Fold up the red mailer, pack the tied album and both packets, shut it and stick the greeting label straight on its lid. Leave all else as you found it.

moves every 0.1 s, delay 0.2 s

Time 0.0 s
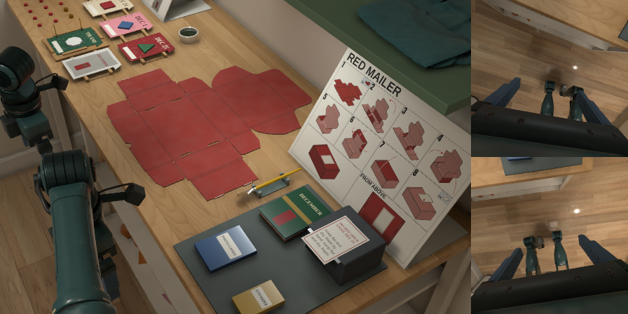C543 R445689380500600499561500421110e461646307 L402696454500600500562500421110e330654467

hold
B501501500
B502503500
B505506499
B508510499
B510514498
B512517498
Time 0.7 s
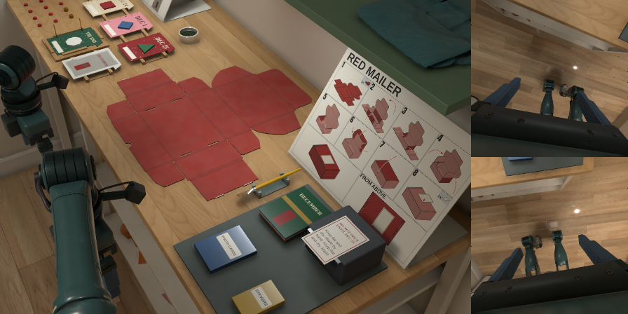C543 R445689381500600500561500421110e461646310 L403696456500600501561500421110e330654471

B515519498
B518522498
B519525497
B521528496
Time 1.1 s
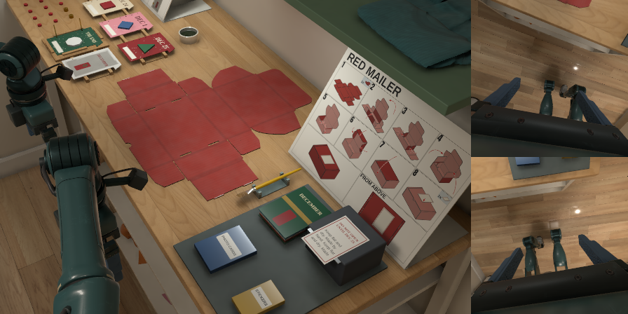C543 R445689390500600500561500421110e461646319 L403696465500600501561500421110e331654481

B523530496
B525532496
B526534496
B527536496
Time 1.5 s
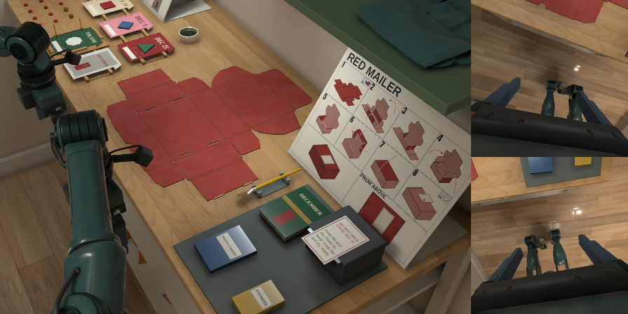C543 R445689404500600500560500420110e460646334 L405696479500600501560500420110e332654497

B529537496
B530538496
B530539495
B530540495
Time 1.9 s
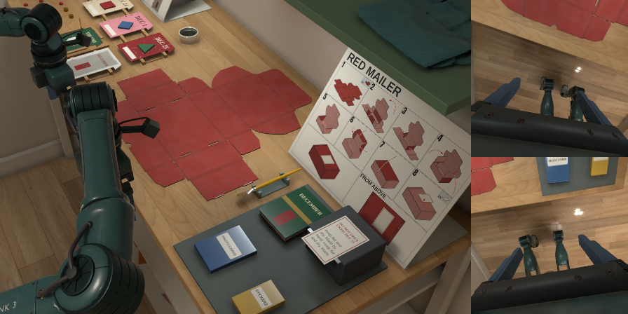C543 R446689423500600500559500419110e460646352 L406696498500600500559500419110e334654516

B531540495
B531540495
B531540495
B531540495
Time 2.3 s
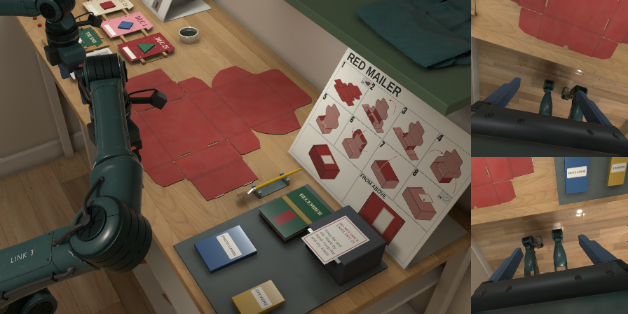C543 R447689442500600500558500418110e461646372 L408696518500600500558500419110e337654538

B530539496
B529538496
B528537496
B527535495
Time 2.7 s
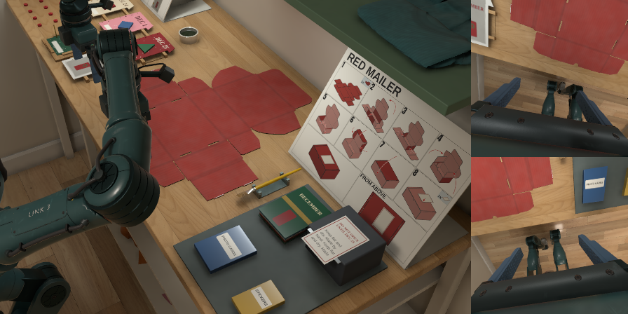C543 R449689462500600499557500418110e461646391 L411696539500600500557500418110e340654559

B526533496
B524531496
B522529497
B520527497
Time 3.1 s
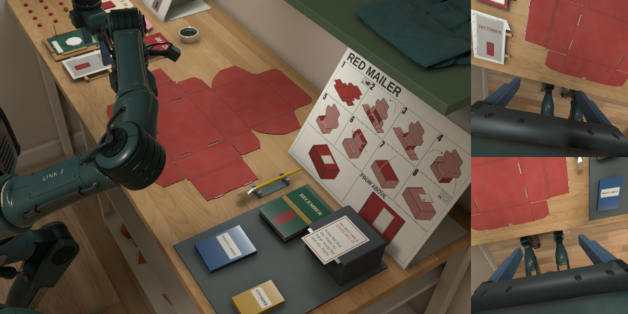C543 R450689480500600500556500417110e462646408 L413696556500600500556500417110e342654577

B519524497
B517521497
B514518498
B511516498
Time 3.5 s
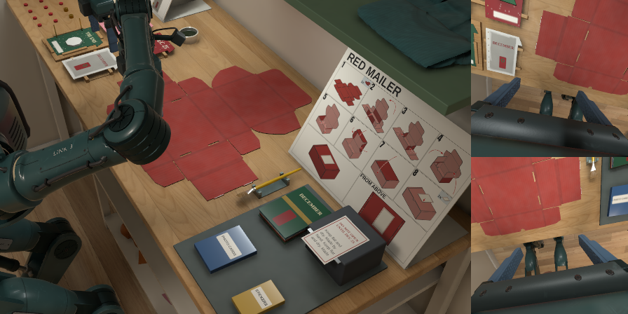C543 R452689493500600499555500416110e462646420 L415696570500600500555500417110e344654591

B509512499
B507509499
B504505499
hold
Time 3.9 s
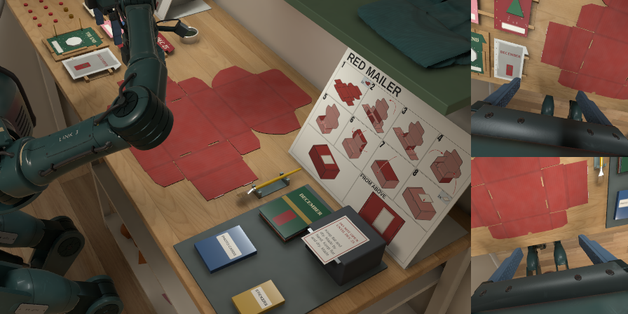C543 R452689500500600499555500416110e462646427 L416696577500600500555500416110e345654597

hold
hold
hold
hold
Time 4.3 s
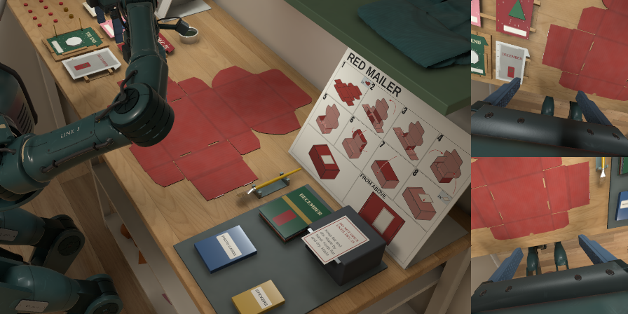C543 R452689500500600500554500416110e462646427 L417696578500600500555500416110e346654598

hold
L503500501500501499500
L507501502501502497500
L512503504502503495500
L517503505502505493500
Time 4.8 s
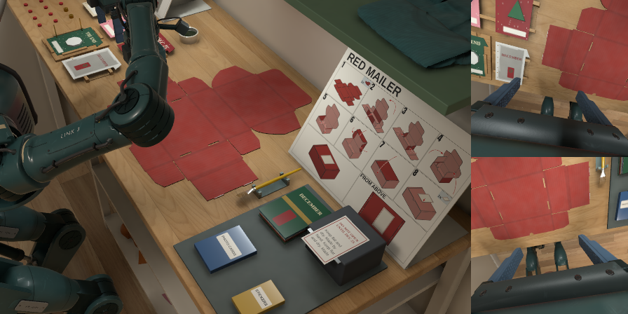C543 R452689500500600500554500416110e462646427 L418696578502600501553500415110e346654598

L522503507503507491500
L528503509504508488500e503501500
L532502510505510486500e503500499
L536501512507512485500e505503500
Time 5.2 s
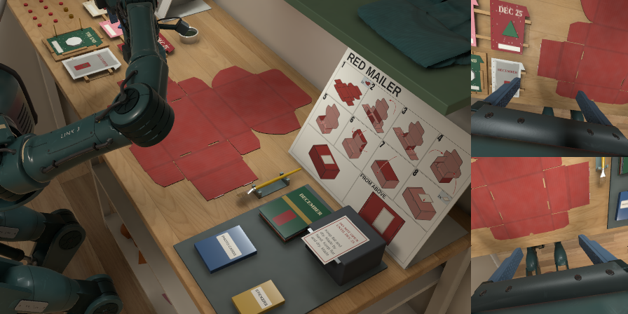C543 R452689500500600500554500416110e462646427 L427698581515599505545498411110e347656598

L539500514510514484500e506504500
L543497515512516482500e506504500
L545494515514518481500e507505500
L547490515517520480500e507505500
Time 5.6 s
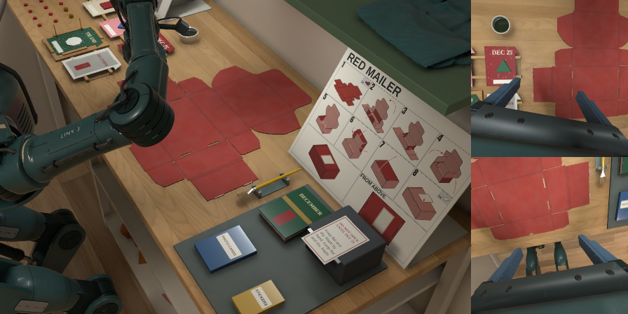C543 R452689500500600500554500416110e462646427 L443698587538592513526502403110e350657598

L548487514520521480500
L548484512524523479500
L547480509527525479500
L545477504530526479500
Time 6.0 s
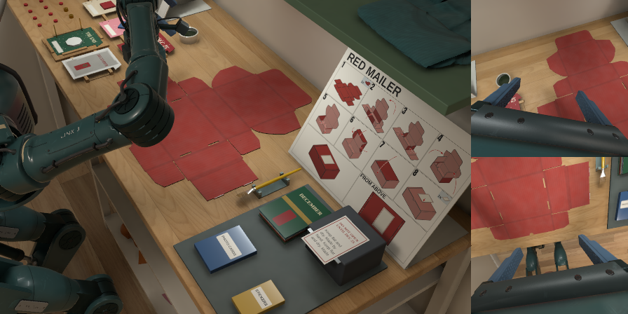C543 R452689500500600500554500416110e462646427 L463693594566572520500527404110e353660598

L542475498533527479500
L538476491537528480500
L533476485540528480500
L527478478542529479500
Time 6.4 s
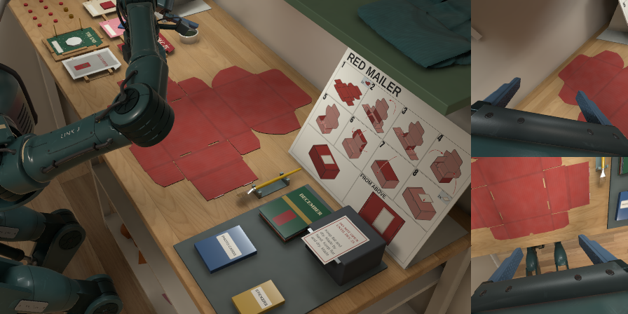C543 R452689500500600500554500416110e462646427 L481683594590541516480571433110e358664598

L521481471545530479500
L515485464548529479500
L509490458551529478500
L502496455554530477500
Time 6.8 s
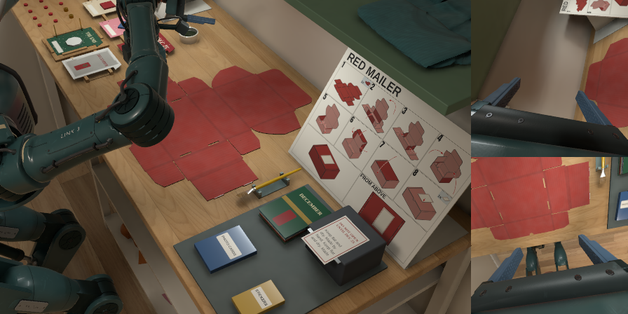C543 R452689500500600500554500416110e462646427 L491675582599511491489599501110e362667597

L496502454557530475500
L492510455559530474500e514506494
L489518462559529475500
L487524470558529476500
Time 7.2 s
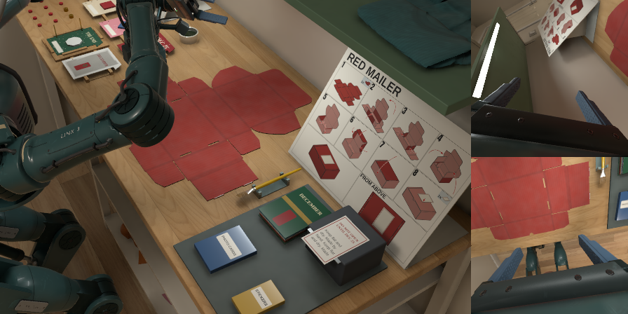C543 R452689500500600500554500416110e462646427 L490676563588503453535563569110e367671595

L487530479556528477500
L487535488553528479500
L487537497551528481500e514499491
L487537506548528484500e513500491
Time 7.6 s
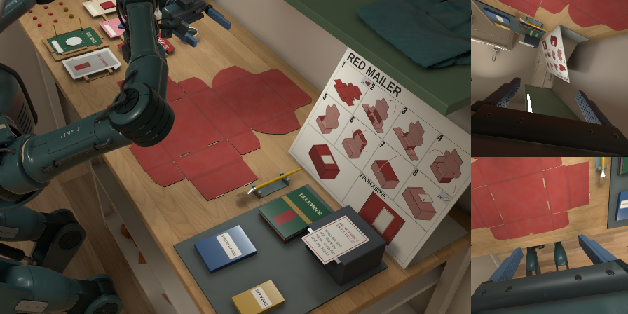C543 R452689500500600500554500416110e462646427 L485688553568528432573484566110e373670592

L487537515545528488500e513498490
L486535521543528492500e512498490
L485532526540527495500e512498491
L485528530536526498500e510499491
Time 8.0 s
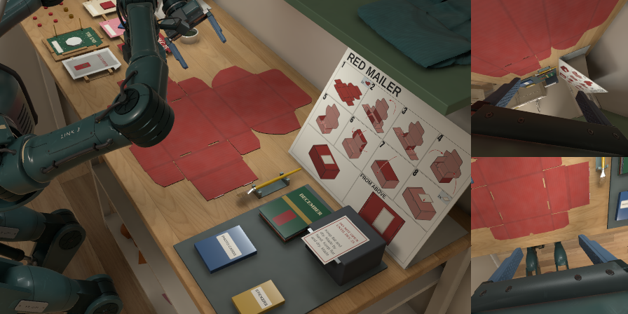C543 R452689500500600500554500416110e462646427 L480703559548564439582444506110e378670588

L484524534532524501500e511497491
L484519534529523503500e510497491
L484514534526521505500e507499492
L485509531523518506500e508499493
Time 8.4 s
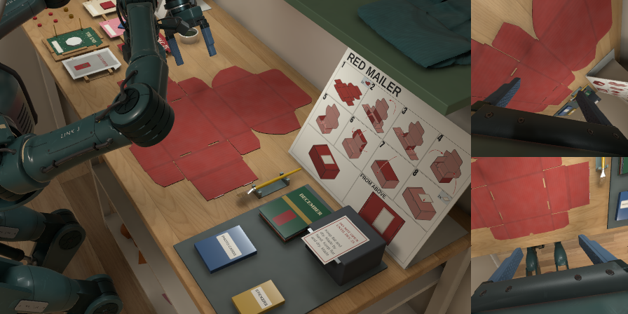C543 R452689500500600500554500416110e462646427 L473714572528588462575455451110e382669585

L485506529519516507500e507498493
L486504526516514507500e506498494
L487502524514512507500e505499495
L489499520512509507500e504500495
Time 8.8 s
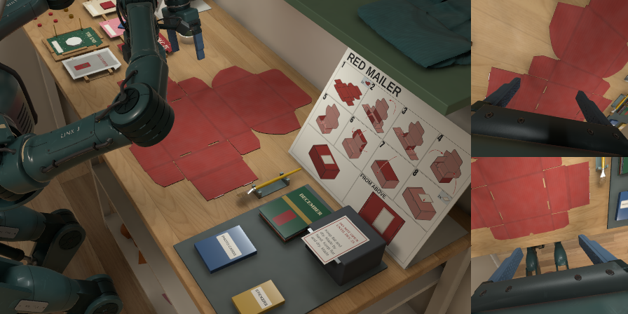C543 R452689500500600500554500416110e462646427 L466717584512598485562481424110e385668582

L491498515509507506500
L493499512507506505500
L495499509505504503500
L497499505502502502500
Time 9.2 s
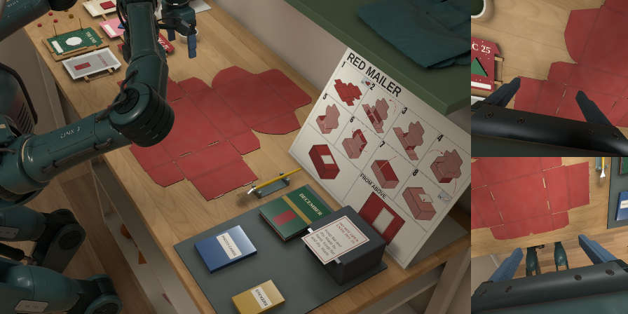C543 R452689500500600500554500416110e462646427 L462716591502600498554497416110e387668580

hold
hold
hold
hold
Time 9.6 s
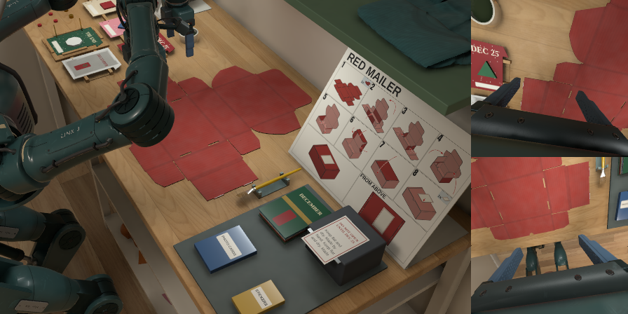C543 R452689500500600500554500416110e462646427 L461716593500600499552500415110e387668580

hold
L500500499
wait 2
L500500500
hold
R503502500500500500460 L501501499501500500460
R518512501500500500460 L505505491501500500460
R536524502500500500460 L509509482500500500460
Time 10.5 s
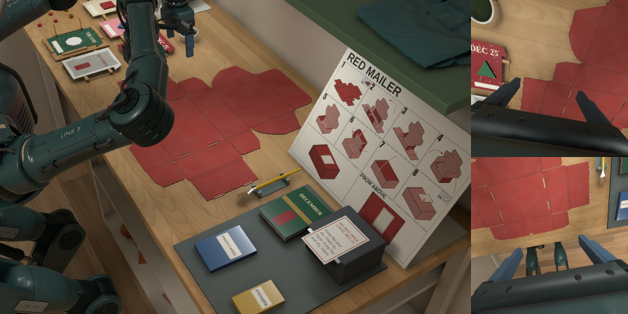C543 R453689500500600500554500416110e463647427 L461716592500600500552500415110e387668580

R545531503500500500460 L512511478500500500460
R546531503500501500460 L512510478500500500460
R545531503500501499460 L511510478500500500460
R546531503500500499460e506516506 L511511478500500500460
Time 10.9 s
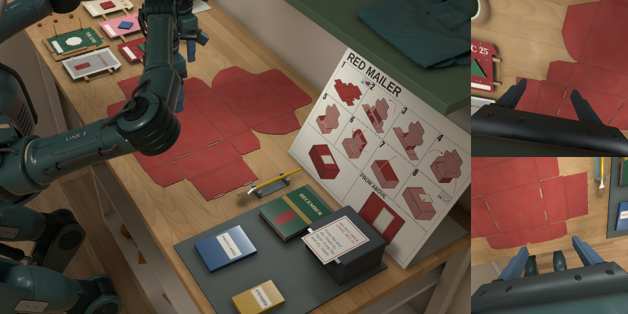C543 R467698502499600500554500416077e466654427 L465720585500600500552500415078e391669576

R545531503500500499460e505514508 L512511478500500500460
R545530503500500499460e505515511 L511511478500500500460
R545530503500501500460e505517515 L511511478500500500460
R546531503501501500463e504518516 L511512479500500500463
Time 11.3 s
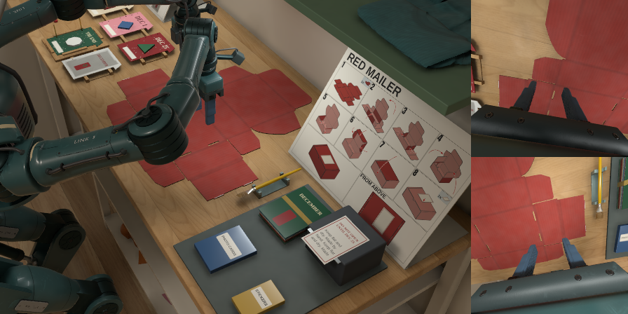C543 R486712503500600499554500416041e469661431 L470724576500600500552500415042e395672571

R545531503 L510516482
R542532503 L508520486
R532539503500500499500 L505524491
R521545502 L503525495
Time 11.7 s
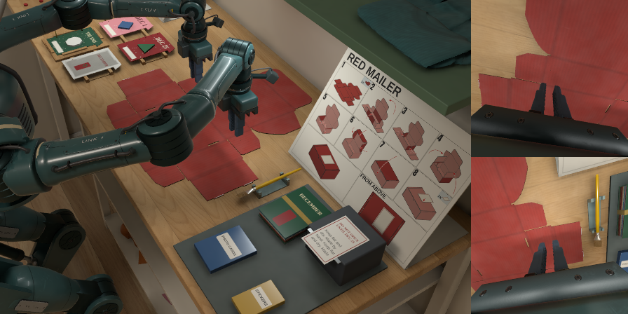C543 R505725504499600500553501415005e470669439 L474730568500600500552500415006e400676565

R511536502 L501522498
R504522501 L500517500
R500513501 L499513501
R499512500 L500511500
